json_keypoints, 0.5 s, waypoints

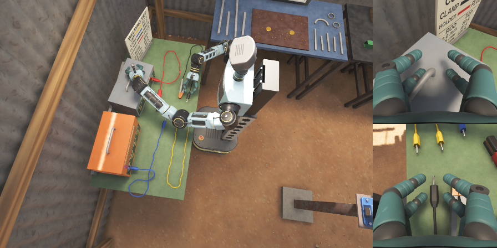R 316 -36 873, 11 77 -63, 99 -14 0, 26, tips 19 -21 131, 19 21 131, -19 22 131, -19 -22 131. L 686 -61 1006, 40 -75 -52, -88 -48 1, 40, tips 19 28 131, 19 -28 131, -19 -24 131, -19 28 131. Base. Camera 306 643 2204, 0 -31 -95, -99 -14 5
{"right": {"points": [303.5, -128.2, 948.2, 293.6, -32.4, 872.9, 339.3, -38.8, 873.0], "thumb": [18.6, -21.5, 131.2], "index": [18.6, 20.9, 130.9], "middle": [-18.6, 21.7, 131.3], "ring": [-18.6, -21.7, 131.1]}, "left": {"points": [637.6, 28.9, 1068.3, 659.5, -75.5, 1005.9, 711.9, -47.2, 1005.3], "thumb": [18.6, 27.8, 131.1], "index": [18.6, -28.0, 131.1], "middle": [-18.6, -23.8, 131.0], "ring": [-18.6, 27.9, 130.9]}, "base": [0.0, 0.0, 0.000]}

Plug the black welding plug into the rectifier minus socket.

{"right": {"points": [301.6, -126.7, 943.5, 291.3, -31.0, 868.2, 337.0, -37.2, 868.3], "thumb": [18.6, -21.6, 131.2], "index": [18.6, 21.1, 131.0], "middle": [-18.6, 21.6, 131.3], "ring": [-18.6, -22.3, 131.0]}, "left": {"points": [630.8, 32.8, 1067.3, 654.5, -71.0, 1004.3, 706.4, -41.1, 1003.1], "thumb": [18.6, 27.9, 131.0], "index": [18.6, -27.7, 131.1], "middle": [-18.6, -9.0, 125.0], "ring": [-18.6, 28.0, 130.9]}, "base": [0.1, 0.1, 0.000]}
